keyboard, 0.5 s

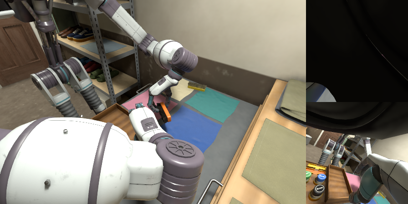R -52 387 314, -16 86 48, -27 -50 82, 75, tips 21 12 153, 30 107 155, 6 107 155. L 30 493 557, 9 99 -6, 96 -7 28, 33, tips 22 -29 153, 30 -82 155, 5 -83 155. Base. Camera 606, -1 64 77, 100 2 0

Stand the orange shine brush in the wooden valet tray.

R> x12 thumb 0 4 0 index 0 -6 0 middle 0 -3 0 L> d13 r7 s5 k5 e14 l10 x14
